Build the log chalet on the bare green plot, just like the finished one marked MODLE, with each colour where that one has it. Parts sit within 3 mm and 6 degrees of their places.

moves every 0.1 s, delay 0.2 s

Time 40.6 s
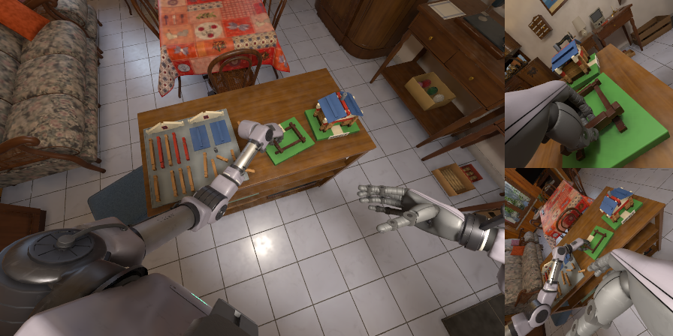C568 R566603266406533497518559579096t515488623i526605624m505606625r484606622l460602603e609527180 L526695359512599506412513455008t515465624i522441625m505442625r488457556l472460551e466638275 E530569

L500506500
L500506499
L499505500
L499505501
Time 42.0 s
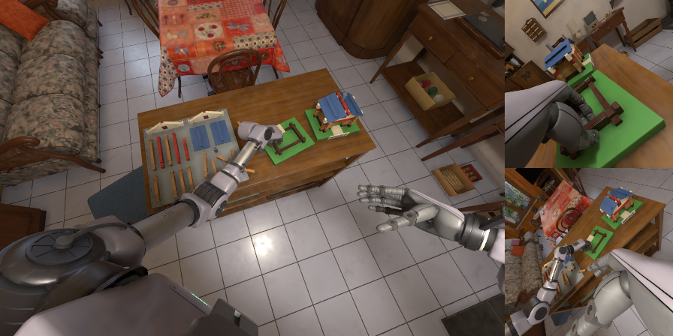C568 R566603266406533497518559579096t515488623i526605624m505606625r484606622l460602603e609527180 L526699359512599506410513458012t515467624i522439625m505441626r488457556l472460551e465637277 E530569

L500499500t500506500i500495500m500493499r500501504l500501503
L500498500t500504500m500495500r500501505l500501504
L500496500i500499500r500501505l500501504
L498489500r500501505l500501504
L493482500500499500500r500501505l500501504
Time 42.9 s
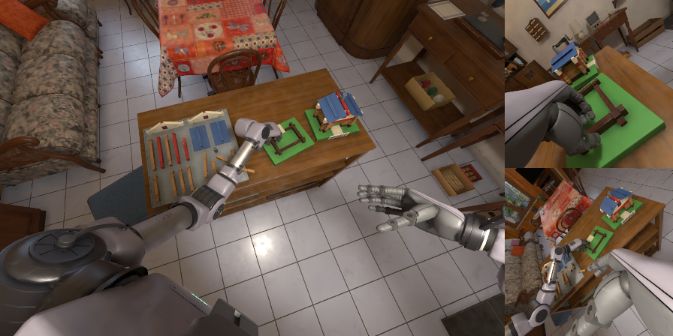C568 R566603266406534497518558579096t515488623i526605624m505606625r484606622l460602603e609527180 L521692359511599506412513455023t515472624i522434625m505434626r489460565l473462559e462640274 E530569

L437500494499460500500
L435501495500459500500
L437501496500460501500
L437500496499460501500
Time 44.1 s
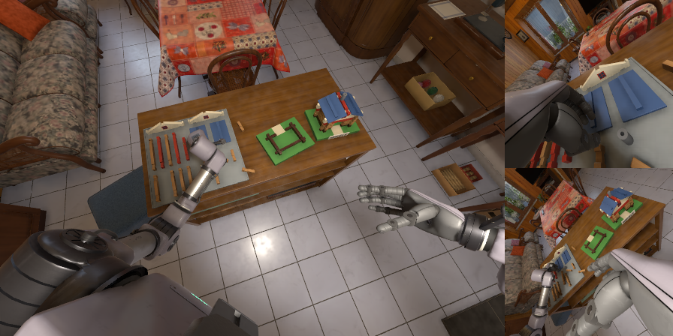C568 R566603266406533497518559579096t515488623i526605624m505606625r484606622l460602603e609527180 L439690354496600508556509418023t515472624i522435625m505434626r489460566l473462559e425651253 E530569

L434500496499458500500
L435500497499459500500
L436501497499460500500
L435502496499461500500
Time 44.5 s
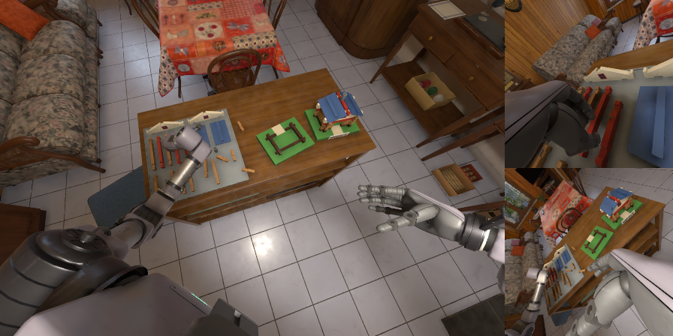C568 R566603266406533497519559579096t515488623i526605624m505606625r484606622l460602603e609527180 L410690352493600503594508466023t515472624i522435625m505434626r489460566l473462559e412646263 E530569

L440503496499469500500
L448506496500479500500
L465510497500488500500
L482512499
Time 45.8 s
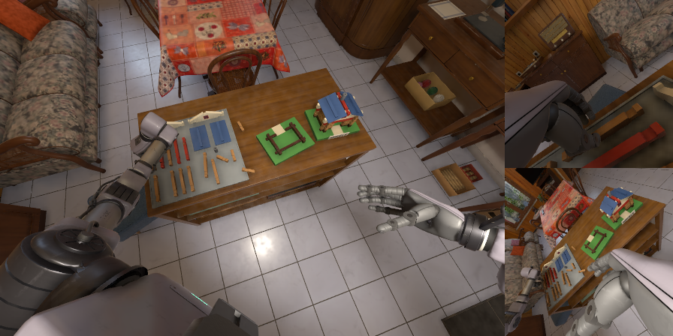C568 R566603266406533497518559579096t515488623i526605624m505606625r484606622l460602603e609527180 L373697349493600498595507530023t515472624i522435625m505434626r489460566l473462559e400635277 E530569

L500513500
L500509500t500499500m500502499
Lt500495500i500504500m500506499
Lm500505500
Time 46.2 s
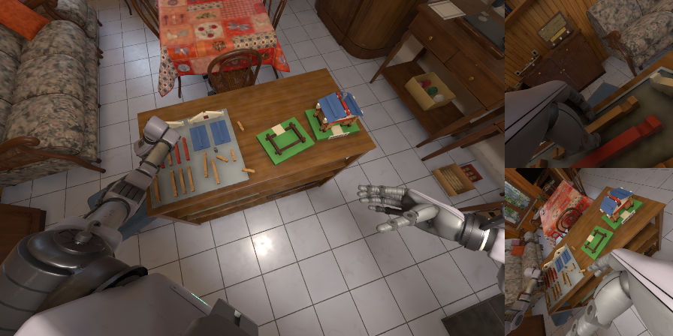C568 R566603266406533497518559579096t515488623i526605624m505606625r484606622l460602603e609527180 L373703350494600498595507530023t515472624i522435625m505434626r489460566l473462559e403636278 E530569

Lt500496500i500504500m500504500
Lt500496500i500504500m500504500
Lt500496500i500504500m500505500
Lt500501500i500504500m500499500
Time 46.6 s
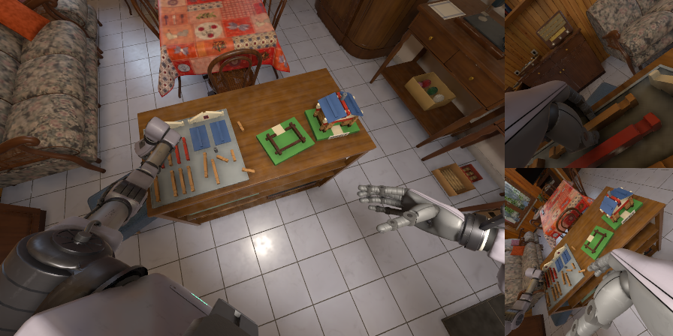C568 R566603266406533497518559579096t515488623i526605624m505606625r484606622l460602603e609527180 L373703350493600498595507530014t515468624i522438625m505440625r489460566l473462559e403636278 E530569

Lt501494498i500502499m500502498
L500498500t502483494i500506497m500507496r500500498l500500498
L501490500t503473490i499510496m500512495r500500497
L505482500500502500500t503472488i499513495m500513494r500500497l500500498
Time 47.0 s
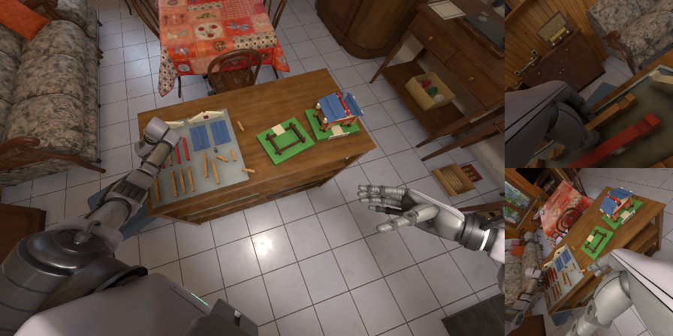C568 R566603266406533497518559579096t515488623i526605624m505606625r484606622l460602603e609527180 L373703349493600498595507530011t515467624i522441625m505441625r489460566l473462559e403636278 E530569

L519477499500509500500t503474489m500513494r500500497l500500498
L533476498500517500500i499514495r500500497l500500498
L538482498500528500500r500500497l500500498
L535491498500535500500r500499497l500500498
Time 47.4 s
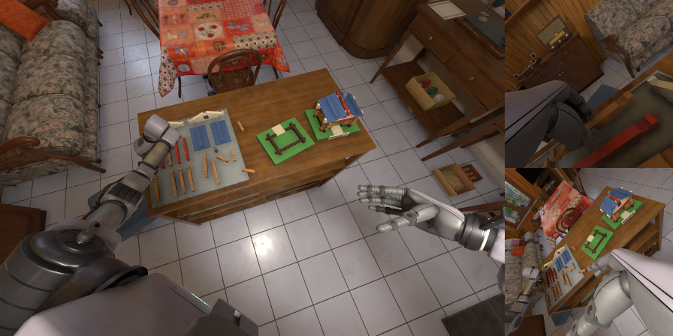C568 R566603266406533497518559579096t515488623i526605624m505606625r484606622l460602603e609527180 L379695349493600499598507521008t515464624i522441625m505442625r489460562l473462556e399637272 E530569

L534495497500538500500
L535497498500540500500r500499497l500499498
L534498499500539500500
L534498499500539500500
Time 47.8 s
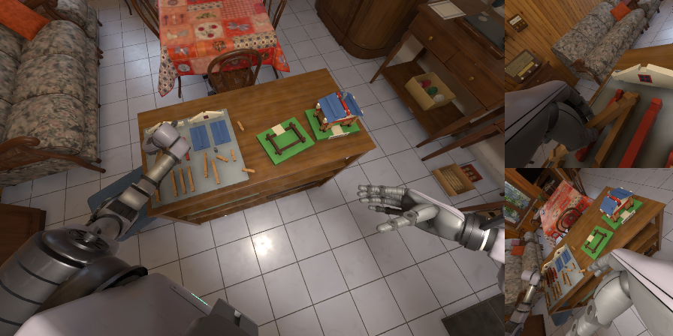C568 R566603266406533497518559579096t515488623i526605624m505606625r484606622l460602603e609527180 L392690349493600502597508476008t515464624i522441625m505442625r488459558l473462554e396640262 E530569

L533498498500539499500r500499499l500499498
L534498498500540499500
L533498499500539499500
L533498500500539499500
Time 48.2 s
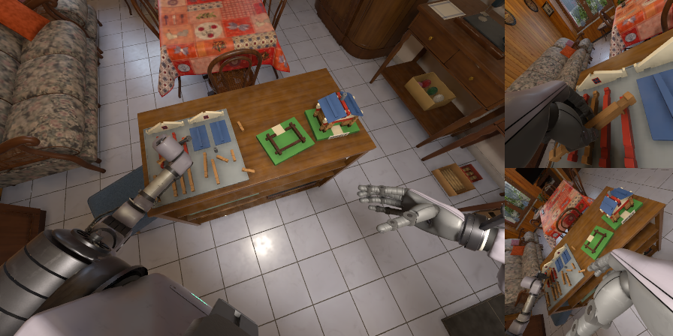C568 R566603266406533497518559579096t515488623i526605624m505606625r484606622l460602603e609527180 L408689348495600505566507426008t515464624i522441625m505442625r488458556l472461552e393641251 E530569

L533498499500539499500
L534498499500540499500
L534497499500540499500
L533497500500540499500
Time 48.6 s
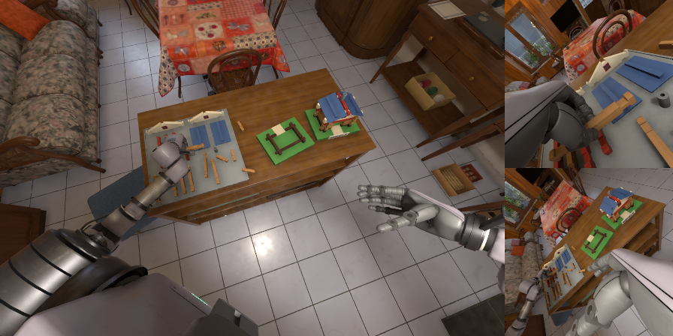C568 R566603266406533497518559579096t515488623i526605624m505606625r484606622l460602603e609527180 L422688347498600507514507401008t515464624i522441625m505442625r488457556l472460551e388638247 E530569

L533497500500540499500
L533497500500539499500
L534498500500539499500
L535498500500539499500
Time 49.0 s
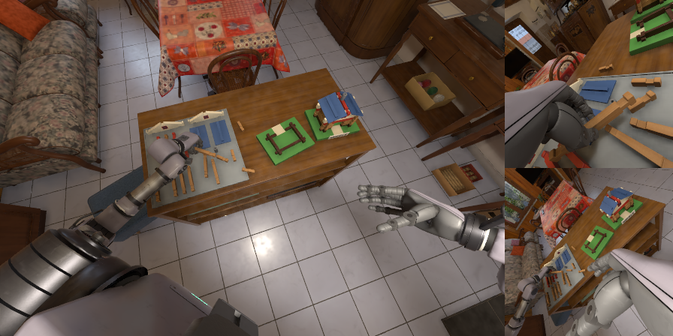C568 R566603266406533497518559579096t515488623i526605624m505606625r484606622l460602603e609527180 L437687346502600506455507411008t515464624i522441625m505442625r488457556l472460551e385636251 E530569

L537499500500533499500
L540500500499528499500
L533503500499517499500
L521505500500507500500
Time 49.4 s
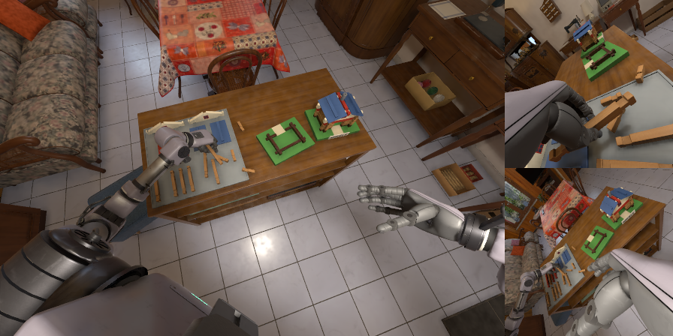C568 R566603266406533497518559579096t515488623i526605624m505606625r484606622l460602603e609527180 L453687346505600504415507448008t515464624i522441625m505442625r488457556l472460551e392638261 E530569

L510505499500502500500
hold
hold
hold
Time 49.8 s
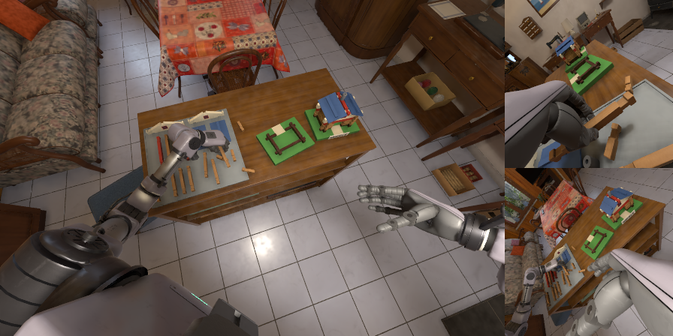C568 R566603266406533497518559579096t515488623i526605624m505606625r484606622l460602603e609527180 L463688345506600503407507463008t515464624i522441625m505442625r488457556l472460551e403643264 E530569

B501500499
B503503492
Lt502475489l500499500 B507509478
B513516463
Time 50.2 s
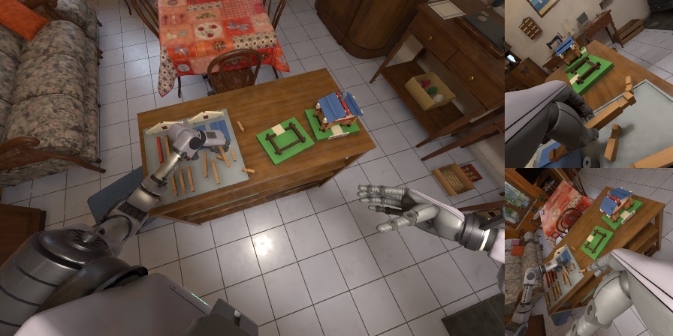C569 R568604267406533498519559579096t515488623i526605624m505606625r484606622l460602603e610529181 L466690347507600503407507463008t515464624i522441625m505442625r488457556l472460551e405644266 E530569

B518521450
B521524440
B523526434
B524528431
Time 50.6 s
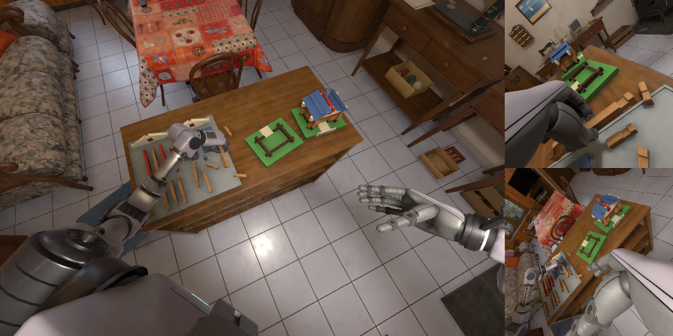C569 R568603265406533502522559578096t515488623i526605624m505606625r484606622l460602603e607528177 L469689349507600503406507467008t515464624i522441625m505442625r488457556l472459551e406643270 E530569

B524527433
B522525437
B519522445
B515517456
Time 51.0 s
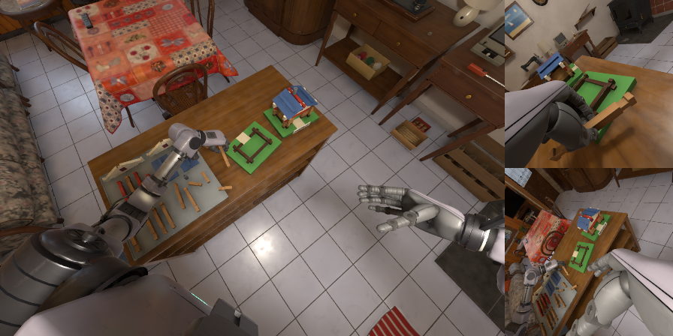C569 R565604262406533500520558579096t515488623i526605624m505606625r484606622l460602603e607529177 L464690344506600503407507465008t515464624i522441625m505442625r488457556l472459551e401644260 E530569

B510512470
B505506485
hold
L500500499
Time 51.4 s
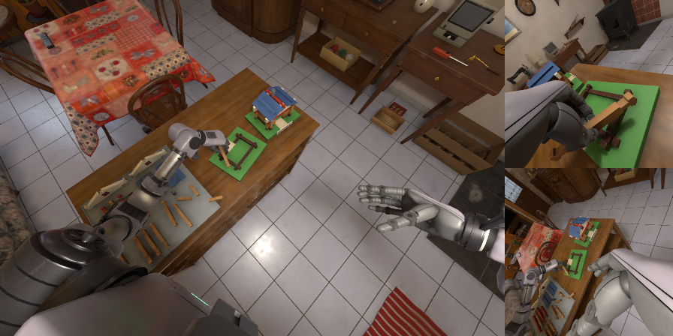C569 R566602264406533498519558579096t515488623i526605624m505606625r484606622l460602603e608527178 L463688345506600503407507464008t515464624i522441625m505442625r488457556l472459551e403642263 E530569

hold
hold
hold
L509500500500505500500
L519500499500512500500
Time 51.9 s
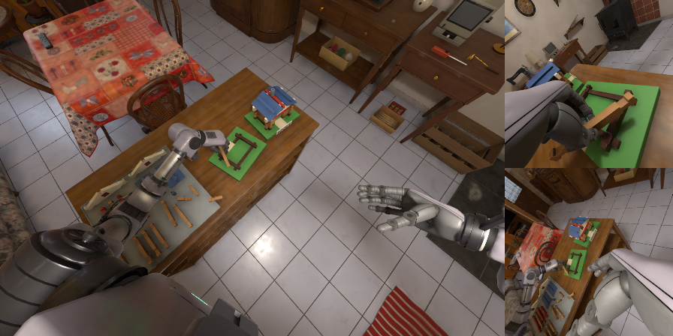C569 R566602264406533497519559579096t515488623i526605624m505606625r484606622l460602603e608527178 L463688344507600503407507463008t515464624i522441625m505442625r488457556l472459551e403642262 E530569

L526500499500522500500
L527501499500532500500
L530500500500539500500
L531500500500540500500
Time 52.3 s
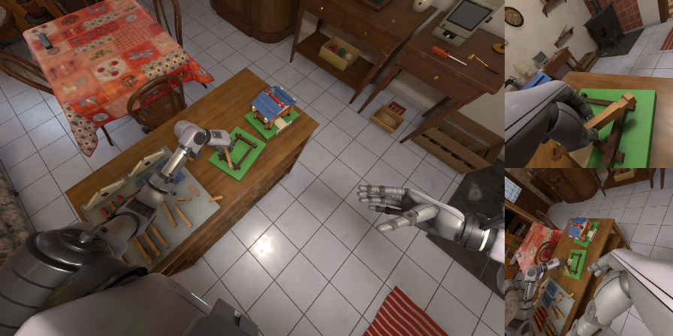C569 R566602264406533497519559579096t515488623i526605624m505606625r484606622l460602603e608527178 L469688343507600502402507480008t515464624i522441625m505442625r488457556l472459551e410643266 E530569

L531500500500539500500
L530501499500536500500
L522505499499523501500
L513510499499510501500
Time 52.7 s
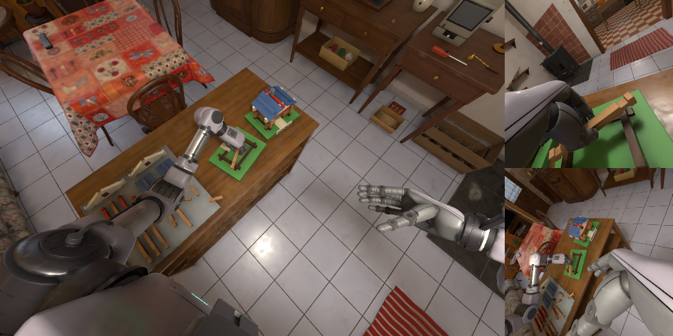C569 R565602264406533497518559579096t515488623i526605624m505606625r484606622l460602603e608527178 L483689343507600498408507539008t515464624i522441625m505442625r488457556l472459551e433640281 E530569

L505508499
hold
hold
hold
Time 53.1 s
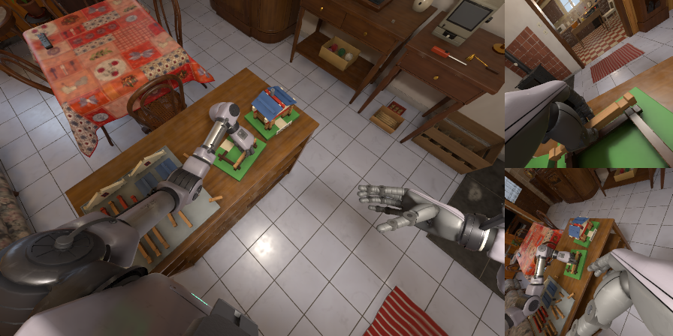C569 R566602264406533497519559579096t515488623i526605624m505606625r484606622l460602603e608527178 L489692342506600495419507558008t515464624i522441625m505442625r488457556l472459551e445636286 E530569

L500501500501500500500
L499503501501501500500
L498505500500502500500
L499506501
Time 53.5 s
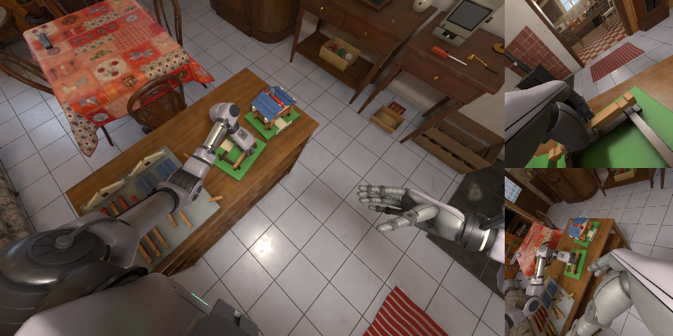C569 R566602264406533497519559579096t515488623i526605624m505606625r484606622l460602603e608527178 L489692343506600496419507559008t515464624i522441625m505442625r488457556l472459551e445636286 E530569

L500506500
L500505500
L500505500
L500505501501500500500
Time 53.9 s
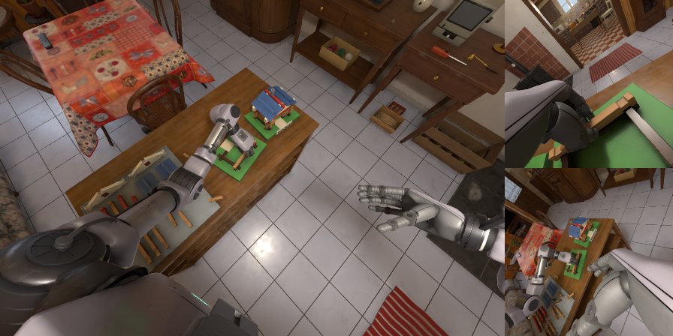C569 R566602264406533497519559579096t515488623i526605624m505606625r484606622l460602603e608527178 L489695343506600496420507560008t515464624i522441625m505442625r488457556l472459551e446635287 E530569

L500504500
hold
hold
Lt502485495i499509497m500509496
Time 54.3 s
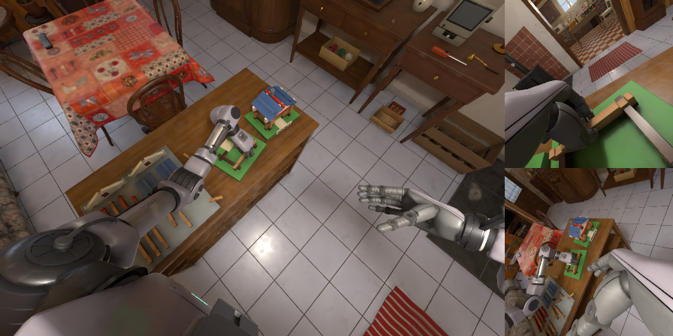C569 R566602264406533497519559579096t515488623i526605624m505606625r484606622l460602603e608527178 L489696343506600497420507560009t515466624i522441625m505441625r488457556l472459551e446635287 E530569

Lt500497499i500502499m500502499
Lt500501500i500499500m500499500
hold
Li500499500m500499500
Lt500501500i500499500m500499500
L500500500t500504500i500496500m500496500
L500499500t500506500i500495500m500495500r500502504l500502503
L500498500t500504500r500501505l500501504
L500496500i500499500m500499500r500501505l500501504
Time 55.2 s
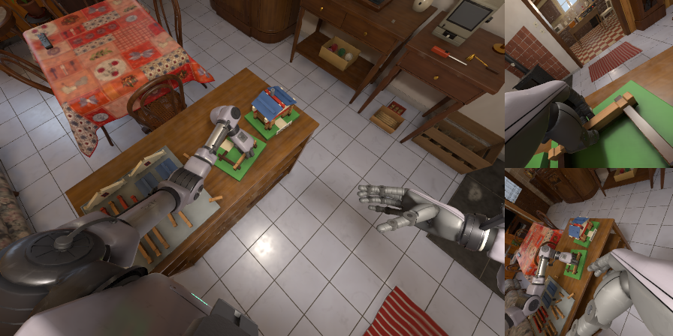C569 R566602264406533497519559579096t515488623i526605624m505606625r484606622l460602603e608527178 L489696343506600497420506560015t514468624i522438625m505438625r488457556l472459551e446635287 E530569

L499489500t501501500i500499500m500499500r500501506l500501505
L497482499
L487478492499496500500m500499500r500501503l500501503
L476479483499490500500r500500502
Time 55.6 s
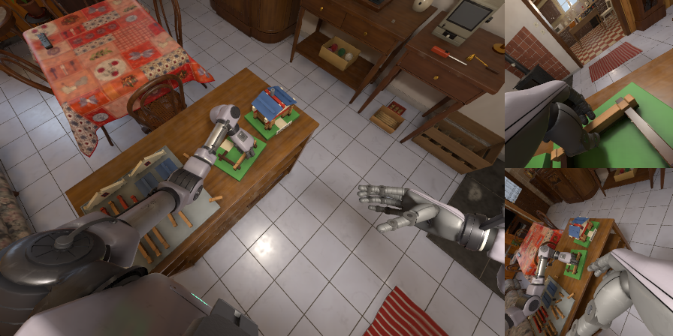C569 R566602264406533497519559579096t515488623i526605624m505606625r484606622l460602603e608527178 L489694343506600497420506560022t515472624i522434625m505435625r489459562l473461556e445636286 E530569

L467487476500480500500r500500501
L464496474500471500500
L462501472499465500500
L462504472499462499500
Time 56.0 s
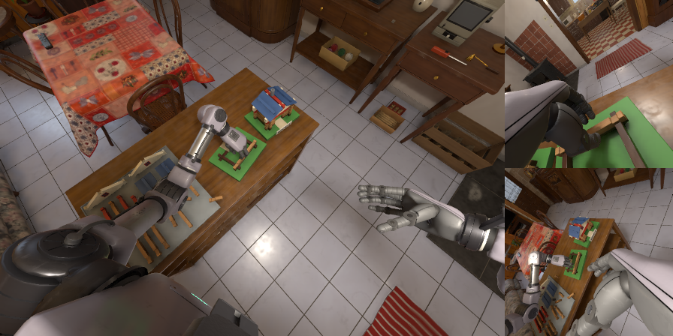C569 R566602264406533497519559579096t515488623i526605624m505606625r484606622l460602603e608527178 L480685337506600498411506546024t515473624i522434625m505434625r489460566l473462559e429642277 E530569

L463505472500462499500
L464505473500462499500
L464505474500462499500
L463506473500462499500
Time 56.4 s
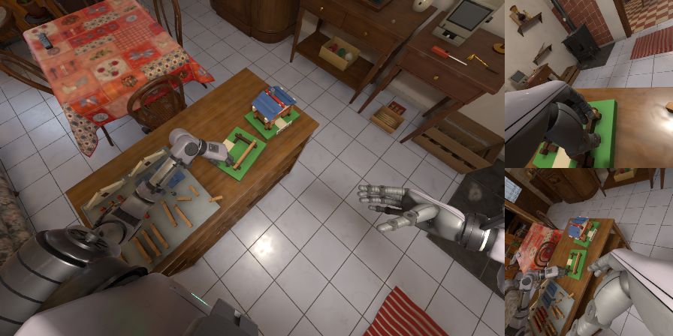C569 R566602264406533497519559579096t515488623i526605624m505606625r484606622l460602603e608527178 L463687325505600501401506491024t515473624i522434625m505434625r489460566l473462559e395641255 E530569

L464505473501462500500
L465505474501462500500
L465506474501463500500
L463506474500463501500
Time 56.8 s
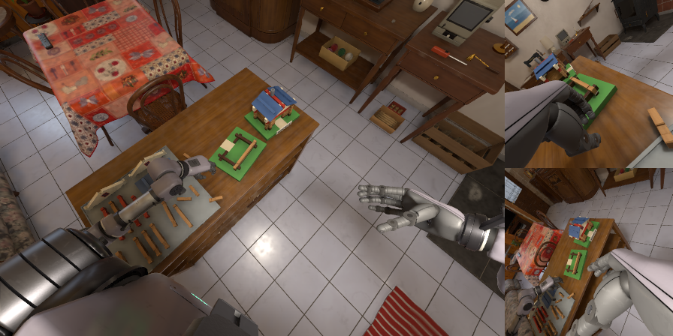C569 R566602264406533497519559579096t515488623i526605624m505606625r484606622l460602603e608527178 L445689312505600504426507433024t515473624i522434625m505434625r489460566l473462559e376629227 E530569

L463507474500462501500
L463507474501463501500
L462508473500469501500
L462508474500476501500
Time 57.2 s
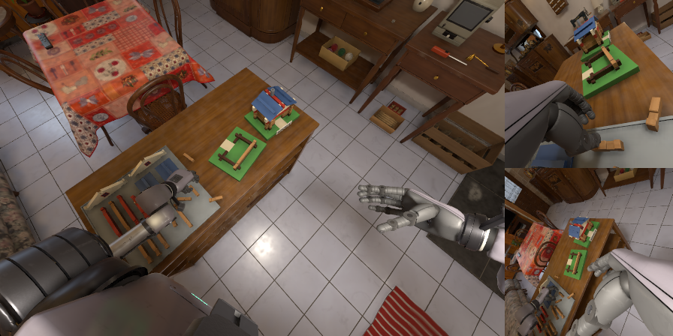C569 R566602264406533497519559579096t515488623i526605624m505606625r484606622l460602603e608527178 L429691300502600506474507404024t515473624i522434625m505434625r489460566l473462559e377623207 E530569

L472509482500487501500
L483509489500494501500
L493506496
L498502499
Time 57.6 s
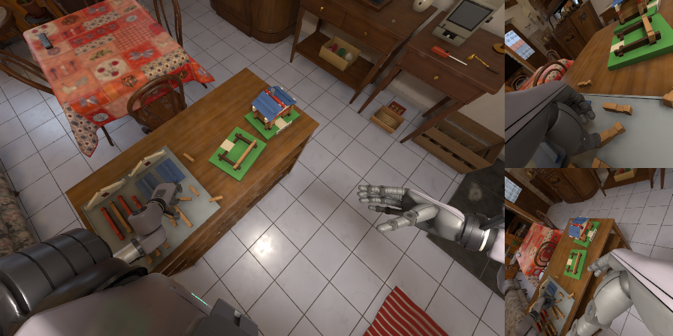C569 R566602264406533497519559579096t515488623i526605624m505606625r484606622l460602603e608527178 L416694291500600507503507400024t515473624i522434625m505434625r489460566l473462559e373615202 E530569

hold
hold
L503505500
L506509500
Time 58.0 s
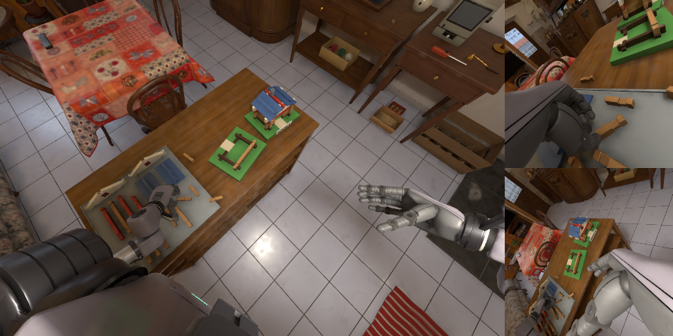C569 R566602264406533497519559579096t515488623i526605624m505606625r484606622l460602603e608527178 L415695290499600507504507400024t515473624i522434625m505434625r489460566l473462559e373615202 E530569

L507514500
L504516500
L501513500
L500509500t500499500i500501500m500502500
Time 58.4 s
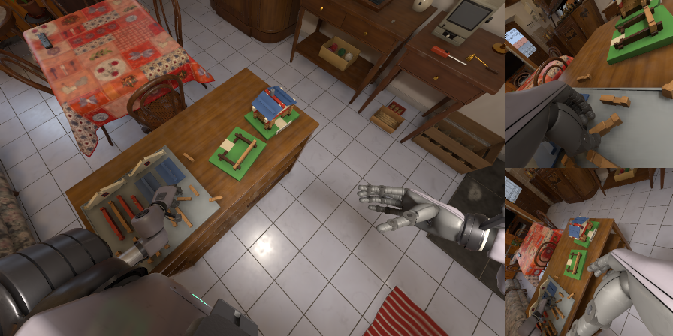C569 R566602264406533497519559579096t515488623i526605624m505606625r484606622l460602603e608527178 L417699290499600507504507400024t515473624i522434625m505434625r489460566l473462559e378620199 E530569

L500504501t500496500i500504500m500505500
L500502500500501500500i500504500m500505500
Lt500496500i500505500m500505500
Lt500497500i500505500m500505500
